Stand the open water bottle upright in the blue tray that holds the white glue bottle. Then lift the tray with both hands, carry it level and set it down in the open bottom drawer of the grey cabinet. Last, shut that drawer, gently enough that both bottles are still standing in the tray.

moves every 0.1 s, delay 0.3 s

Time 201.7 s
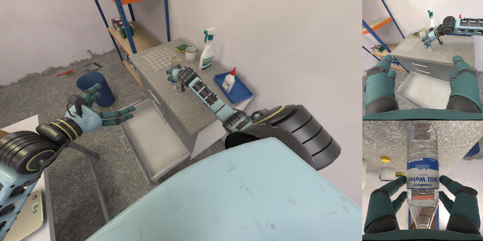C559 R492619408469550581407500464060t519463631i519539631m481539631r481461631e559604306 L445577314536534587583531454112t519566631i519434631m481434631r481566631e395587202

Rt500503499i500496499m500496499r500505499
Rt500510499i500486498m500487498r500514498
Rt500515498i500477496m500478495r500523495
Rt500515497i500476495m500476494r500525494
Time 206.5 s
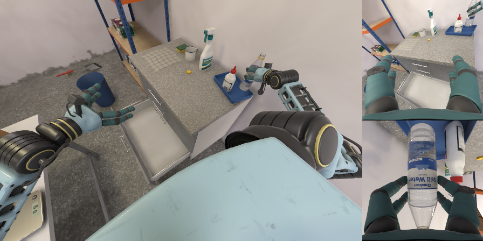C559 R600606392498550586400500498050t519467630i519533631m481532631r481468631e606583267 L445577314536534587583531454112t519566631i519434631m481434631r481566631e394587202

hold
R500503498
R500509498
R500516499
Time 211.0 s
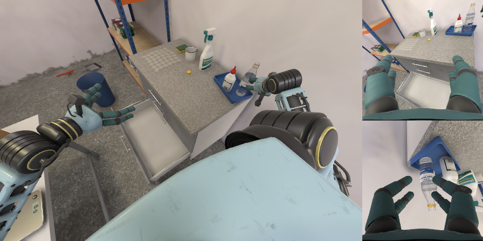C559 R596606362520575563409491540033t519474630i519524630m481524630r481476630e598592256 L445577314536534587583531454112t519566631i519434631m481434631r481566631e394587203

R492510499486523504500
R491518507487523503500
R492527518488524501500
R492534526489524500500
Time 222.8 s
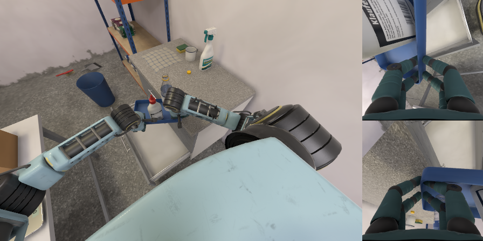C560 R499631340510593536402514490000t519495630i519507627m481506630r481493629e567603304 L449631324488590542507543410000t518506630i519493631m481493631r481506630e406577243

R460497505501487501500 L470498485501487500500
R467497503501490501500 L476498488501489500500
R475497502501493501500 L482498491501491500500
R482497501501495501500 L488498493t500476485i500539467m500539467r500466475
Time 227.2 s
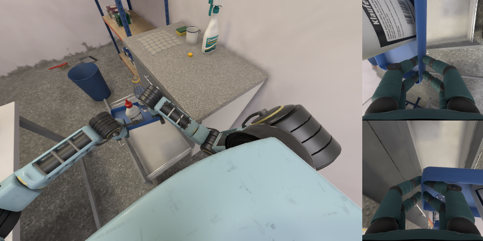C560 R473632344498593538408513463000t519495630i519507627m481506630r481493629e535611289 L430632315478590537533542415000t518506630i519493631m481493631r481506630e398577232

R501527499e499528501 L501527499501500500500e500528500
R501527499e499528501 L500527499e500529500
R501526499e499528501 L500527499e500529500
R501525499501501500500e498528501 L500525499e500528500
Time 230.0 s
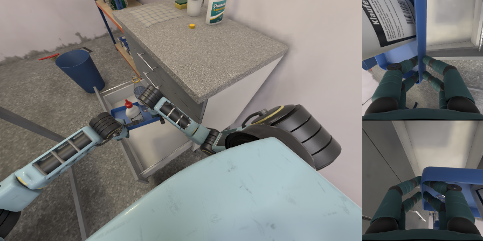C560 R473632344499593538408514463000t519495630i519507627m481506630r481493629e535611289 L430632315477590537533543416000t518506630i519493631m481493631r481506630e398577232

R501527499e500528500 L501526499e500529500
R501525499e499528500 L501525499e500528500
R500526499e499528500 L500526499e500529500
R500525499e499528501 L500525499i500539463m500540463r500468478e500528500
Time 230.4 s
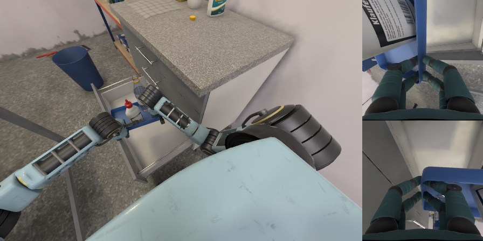C560 R473632344499593538408514463000t519495630i519507627m481506630r481493629e535611289 L430632315477590537533543416000t518506630i519493631m481493631r481506630e398577232

R500526499e499528501 L500526499e500528500
R501526499e500528501 L501526499e500528500
R501527499e500528500 L501527499e501529500
R501526499e500528500 L501526499e500529500
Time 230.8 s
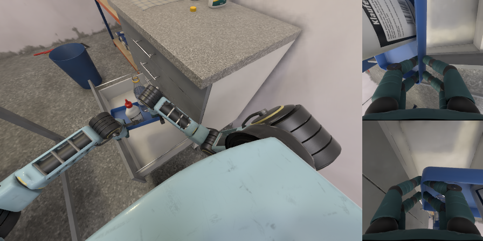C560 R473632344499593538408514463000t519495630i519507627m481506630r481493629e535611289 L430632315477590537533543416000t518506630i519493631m481493631r481506630e398577232

R500526499e499528500 L500526499e500529500
R500526500e499528500 L500526499e500528500
R500525500e499528500 L500526499e500528500
R501525500e499528500 L500525500e500528500
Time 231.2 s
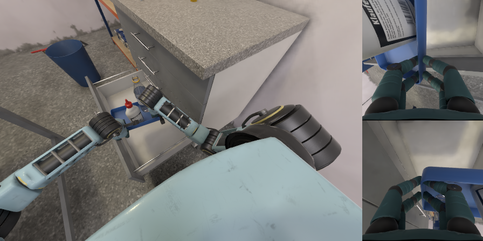C560 R473632344499593538408514463000t519495630i519507627m481506630r481493629e535611289 L430632315477590537533543416000t518506630i519493631m481493631r481506630e398577232

R501523499e499528501 L501523499e500527500
R501519499e498526502 L501519499e499525501
R500513499e498520502 L500513499e500519500
hold
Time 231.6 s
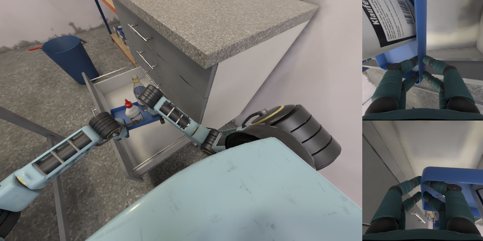C560 R473632344499593538408514463000t519495630i519507627m481506630r481493629e535611289 L430632315477590537533543416000t518506630i519493631m481493631r481506630e398577232

Rm500464470
hold
hold
R501503500 L501503500
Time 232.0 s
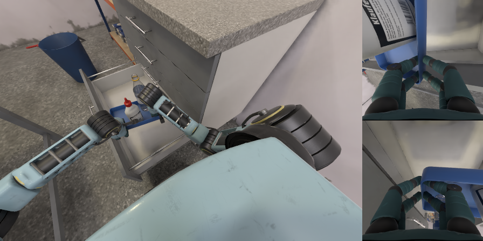C560 R473630344499593538408514463000t519495630i519507627m481506630r481493629e534611289 L430630315477590537533543416000t518506630i519493631m481493631r481506630e398577232

R502507501 L502507501
R502514502 L502514502t501478488m500540462r500468479
R503520503 L503521503
R503529505502500501500 L503529505502500501500
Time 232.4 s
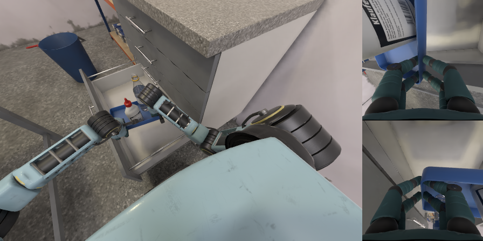C559 R473631344499593538408514463000t519495630i519507627m481506630r481493629e534611289 L430631315477590537533543416000t518506630i519493631m481493631r481506630e398577232

R504535506 L504536506
R505541507 L505542507
R506544507 L506544508503499500500
R506546508502500501500 L506547507
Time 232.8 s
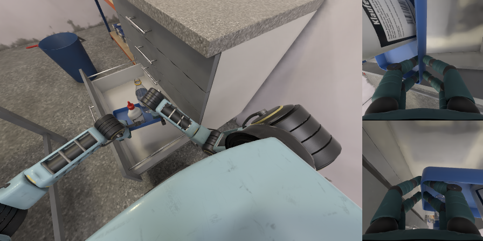C559 R474638346498592538408514463000t519495630i519507627m481506630r481493629e537612288 L430638316477590537532543416000t519506630i519493631m481493631r481506630e400579233

R505547508 L506547508
R505547508 L506548507502500501500
R505546507 L505546508
R505544507502500501500 L505545507503500501500
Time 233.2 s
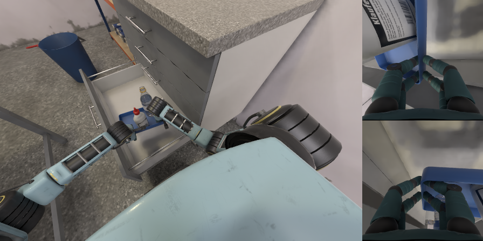C560 R475653349498592539408514463000t519495630i519507627m481506630r481493629e540613287 L432653319477590538533544416000t519507631i519493631m481493631r481506630e404584235

R505541507 L505542507
R505538506 L505539506e524510512
R504536506 L504536506e525508513
R503533505 L503533505e524505513
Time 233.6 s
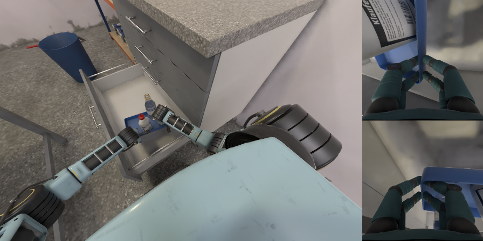C560 R477668351498592540408514463000t519495630i519507627m481506630r481493629e541613287 L433669322476589539532545417000t519507631i519493631m481493631r481506630e412590238

R502530503 L502530504e523504513
R502526502 L502527502e522505511
R501523501i500472481r500536469 L502524501e522504510
R501520501 L501521501e522504509
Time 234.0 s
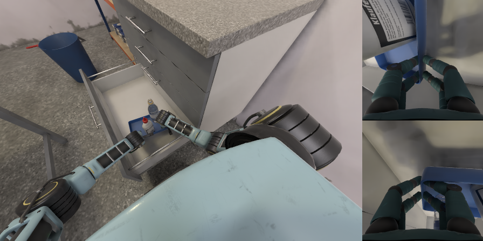C560 R478681354498591540408514463000t519495630i519507627m481506630r481493629e540613288 L434681324476589540532546417000t519507631i519493631m481493631r481506630e420593242

R501518500 L501517501e520504508
R500514499 L500514500
R500511499 L500511500
R500508499 L500508500
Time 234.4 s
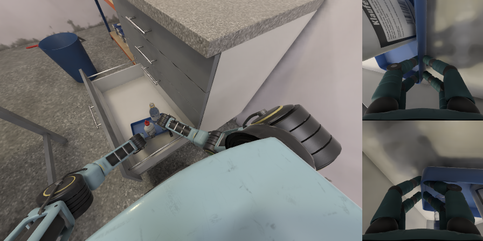C560 R478689354498591541408514463000t519495630i519507627m481506630r481493629e538612289 L435689325476589540532546417000t519507631i519493631m481493631r481506630e427594245

R500506499 L500505500
hold
R500501499501501500500 L500502499
hold
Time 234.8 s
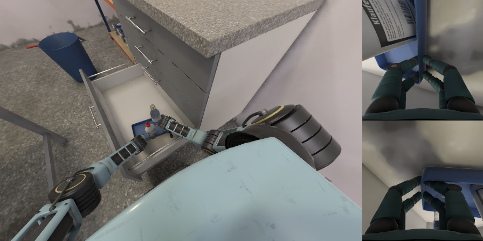C560 R478693354497591541408514463000t519495630i519507627m481506630r481493629e536612289 L435693325476589540532546417000t519507631i519493631m481493631r481506630e432595247

hold
hold
Rt500517491i500478487m500470479r500529479 L500502500t500483492i500533474m500533474r500475486
R500500500t500506497i500492496m500489494r500511494 L500501500t500494497i500513493m500513493r500491496
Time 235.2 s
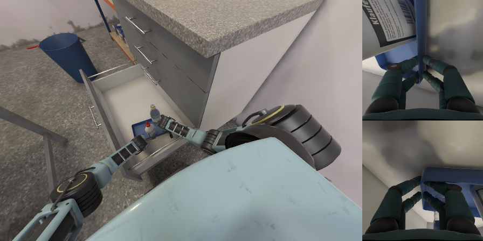C559 R478693355498591541408514464000t518495630i519507627m481506630r481493629e535612290 L435693325476589540532546417000t519506630i519493631m481493631r481506630e432595247

Rt500499500i500501500m500501500r500499500 L500500500t500501500i500499500m500499500r500501500
Rt500497500i500503500m500503500r500497500 Lt500503500i500497500m500497500r500503500
Rt500496500i500505500m500505500r500496500 L500500500t500505500i500496499m500496499r500505500
R501499499500499500500t500485500i500517502m500515500r500487500 L500500500500500500500t500515500i500487499m500487499r500516500
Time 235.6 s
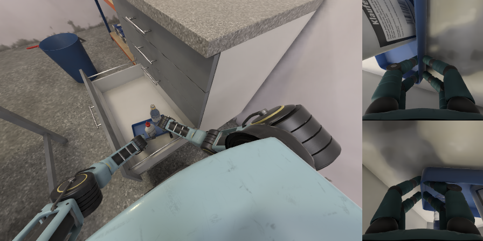C559 R478693355498591541408514464000t519494630i519507627m481506630r481492630e535612290 L435693325476589540532546417000t519507630i519492631m481492631r481506630e432595247

Rt500485500i500516503r500486501 Lt500517500i500487499m500487499r500518500
Rt500490500i500516503m500510500r500491501 L500499499t500510500i500491500m500491500r500511500
Ri500513503 Lt500502500r500503500
Ri500513503 Lt500500501
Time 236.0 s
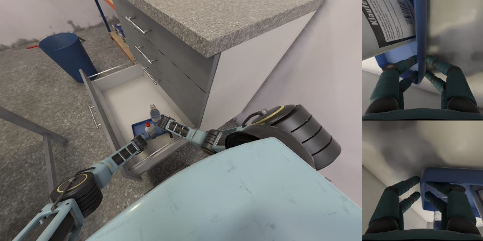C559 R478693355497591541408514463015t519484631i519515628m481515631r481484630e535612290 L435694325476588540532546417017t519517631i519484631m481484631r481516630e433595247

Ri500513503
R500498500i500513503 L500496500
R500494500t500500501 L500491500t500501501r500500501
R500484499i500512502 L500481500
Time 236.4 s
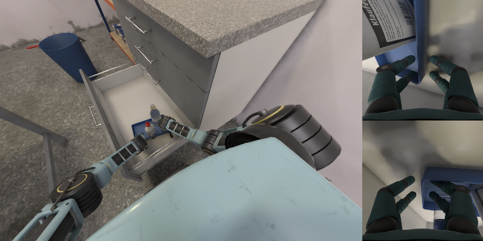C559 R478693355497591541408514463029t519478630i519523629m481522631r481478631e536612290 L435693325476588540532546417027t519521631i519478631m481478631r481522630e432595247

R501472499501501500500 L500471500499500499500
R501459498i500494500 L498458500497500497500
R502449495502501500500i500488499 L498447500495499495500t500500499
R505440490502501499500i500488499e516505488 L496437500491499494500
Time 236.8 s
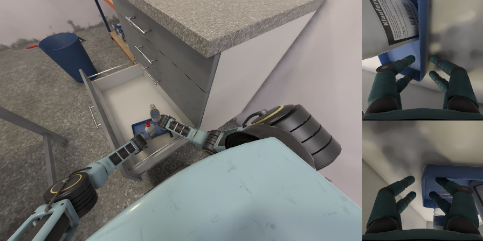C559 R478690354497591541408514463040t519478631i519534632m481522631r481478631e537612289 L435690325476589540532546417028t519522632i519478631m481478631r481522631e430594246

R507434484i500492499 L493430500488498493500
R511433477 L489426499485497493500
R515435469501501498500 L486424497482495492500
R519440461 L481425495480494491500
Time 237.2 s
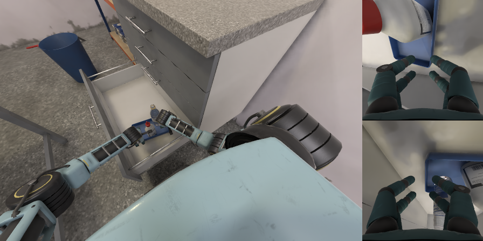C559 R479674353498590543408514464031t519478631i519525631m481522631r481478631e542613287 L434674325480592534535539415028t519522631i519478631m481478631r481522631e417587246

R522445454501501498500 L476427492478493490500
R525454447501502498500 L470431487477493489500
R528462442 L464437482478493489500
R531474438501502498500 L457447474480493487500
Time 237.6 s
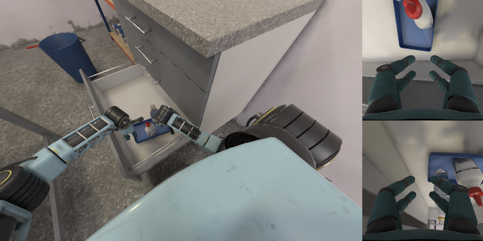C559 R483653343499590544408516465029t519478631i519522631m481522631r481478631e549615281 L429650324487598516543520412028t519522631i519478631m481478631r481522631e409575247

R533485435 L451459466484495486500
R534499434502501498500e543489460 L448476457490497486500
R534512436504501498500 L448493451497501485500
R533526441506501498500 L453514449504504486500
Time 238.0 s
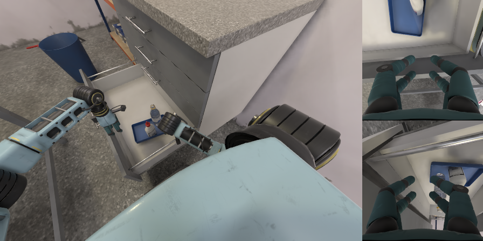C559 R492642325500589545408517466029t519478631i519522631m481522631r481478631e558615273 L417631317499600493550494414028t519522631i519478631m481478631r481522631e404566248

R532537447507501498500 L461531451510507487500
R530540453508501499500 L474544461512507489500
R528536458508500500500 L488548473511507492500
R523522466506500500500 L499543487508505495500
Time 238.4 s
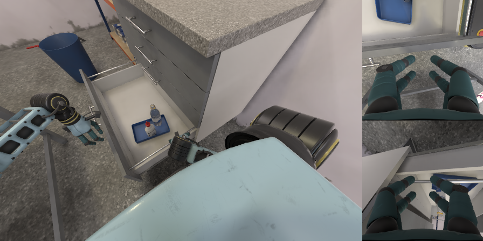C559 R503646305503587549408521468029t519478631i519522631m481522631r481478631e573611261 L402630303515598490547484413028t519522631i519478631m481478631r481522631e394565235

R517510473 L504533495
R510502483502500500500 L505520500
hold
hold
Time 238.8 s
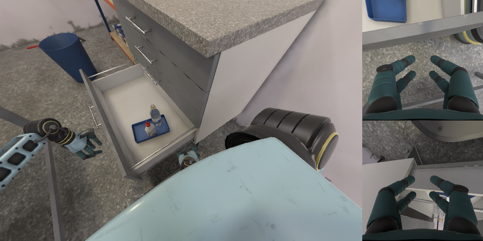C559 R511656293503583556408524470029t519478631i519522631m481522631r481478631e585603255 L398645295523597500540490409028t519522631i519478631m481478631r481522631e389571221

hold
hold
hold
hold
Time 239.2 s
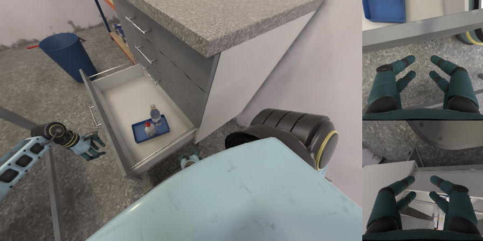C559 R513657290503582557408524471029t519478631i519522631m481522631r481478631e587601254 L399648295523597501539491409028t519522631i519478631m481478631r481522631e390573221

R501500500
L501499501
R501500501
hold
R501500500
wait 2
L505500503
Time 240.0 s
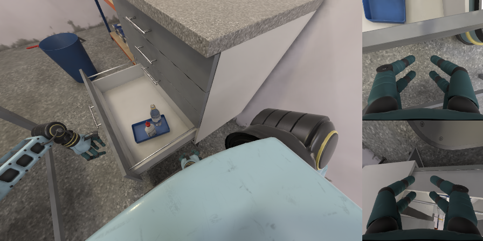C559 R513657290503582557408524471029t519478631i519522631m481522631r481478631e587601254 L399648295523597501539491409028t519522631i519478631m481478631r481522631e390573222

R500500500 L509500506
L513500509
L515499510
L516499510500499499500
L517500511501498498500
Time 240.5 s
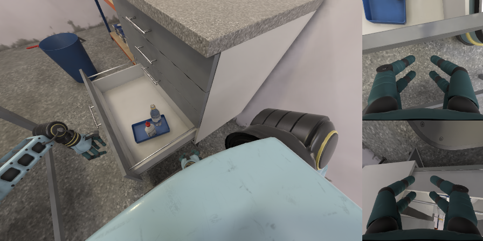C559 R514657290503582557408524471029t519478631i519522631m481522631r481478631e587601254 L400648296523597501539491408028t519522631i519478631m481478631r481522631e391573223

L520500514501496497500
L526500517501495496500
L535500523501493495500
L541501527501490493500i500498501
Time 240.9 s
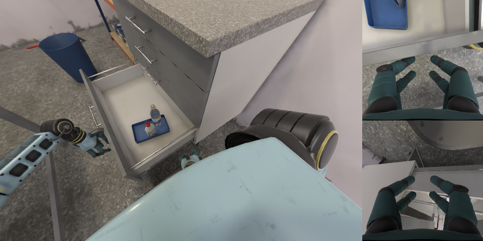C559 R513657290503582557408524471029t519478631i519522631m481522631r481478631e587601254 L405648299524597501540491409028t519522631i519478631m481478631r481522631e392574225

L546501532502487491500i500497501
L550502534503484489500i500496502
L551502534503482488500
L550502533504481487500i500493502
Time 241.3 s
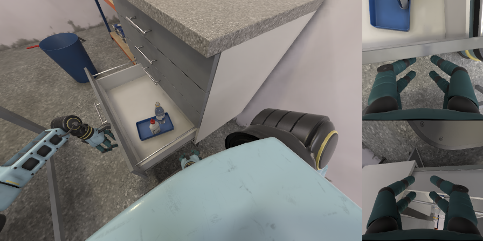C559 R514657290503582557408524471029t519478631i519522631m481522631r481478631e587601254 L413649305528596503547489412026t519522631i519480630m481478631r481522631e395576230

L547503532505480487500i500493502
L545503530506479487500t501498500i500499500
L543502529506479488500
L543502529507479488500i500502499
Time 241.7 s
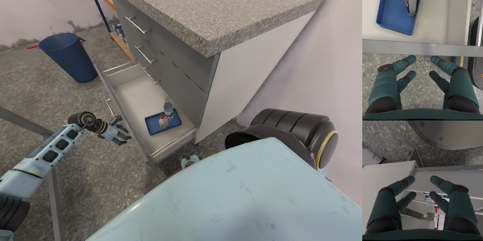C559 R513657290503582557408524471029t519478631i519522631m481522631r481478631e587601254 L428650316538592512561485422029t518524631i519478631m481478631r481522631e401580236

L543502529507479489500t501498500
L544502529508479489500
L545503529509480489500t501499501
L547503530510480490500
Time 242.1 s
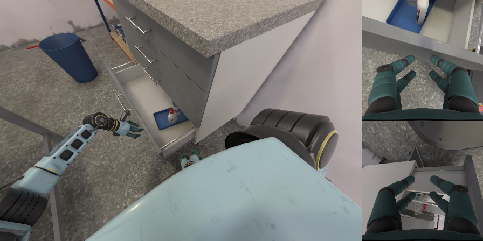C559 R513657290503582557408524471029t519478631i519522631m481522631r481478631e587601254 L442651326546585527574480436029t518522631i519477631m481478631r481522631e406584238

L549503532510480491500t501502501
L551502533510480492500
L549501532509482493500t501504501
L546501529508485494500e539512513
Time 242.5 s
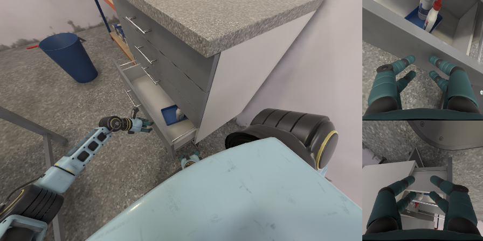C559 R513657290503582557408524471029t519478631i519522631m481522631r481478631e587601254 L456651335548576544584475452025t518519631i519478631m481478631r481522631e412589240

L540500525507488495500t502505501
L533500521506491497500t501505501
L526500517505493498500t501506501
L520500513
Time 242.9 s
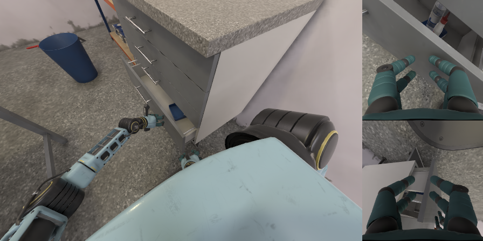C559 R513657290503582557408524471029t519478631i519522631m481522631r481478631e587601254 L471652346543567560590472467025t518519631i519478631m481478631r481522631e422593244

L516500510502497499500t500506501
L513499508
L512499508
L512499507
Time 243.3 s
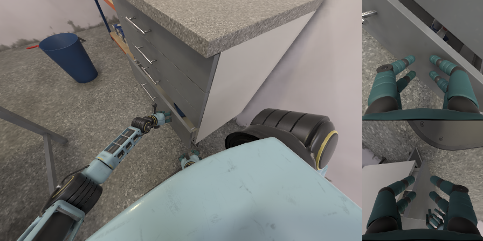C559 R513657290503582557408524471029t519478631i519522631m481522631r481478631e587601254 L480653352540562567592471473027t519521631i519478631m481478631r481522631e432595247

L512499508
L512499508t500506501
L512499508
L511499507t500506502
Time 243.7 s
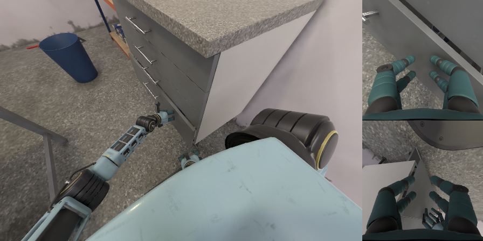C559 R513657290503582557407524471029t519478631i519522631m481522631r481478631e587601254 L483653355539562568592470474027t519521631i519478631m481478631r481522631e436594249

L508500504
Lt500501500
L503500502
hold
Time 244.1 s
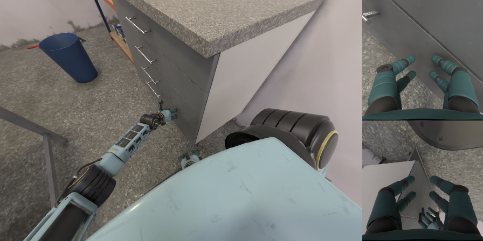C559 R513657290503582557407524471029t519478631i519522631m481522631r481478631e587601254 L487652357539562568592470474030t519524631i519478631m481478631r481522631e441592252

hold
Lt500504502
L500500500
L494498496t501505502
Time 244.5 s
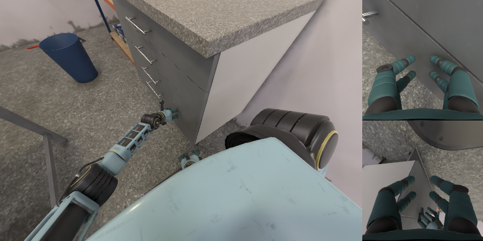C559 R513657290503582557408524471029t519478631i519522631m481522631r481478631e587601254 L488652358540561568592470474027t518521630i519478631m481478631r481522631e442592253

L487497491
L476494483
L466492476t500499500
L460490471t500497499
